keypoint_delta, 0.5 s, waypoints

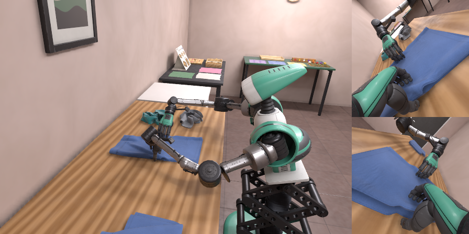R -28 722 1404, -9 99 -9, -21 -11 -97, 58, tips 15 10 124, 21 83 126, 4 83 125, -12 84 121, -28 86 109. L -75 723 1186, -5 99 11, -21 9 -97, 52, tips 15 -13 124, 21 -80 125, 4 -81 125, -13 -81 122, -27 -83 109. Base. Camera 1540, 1 39 92, 100 -3 0

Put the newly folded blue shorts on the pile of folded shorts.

R497505491499496496505504521t500505500i500491500m500491500r500491500l500490500 L501504509501497507496503480t500494500i500508500m500509500r500509500l500509500 B500500500
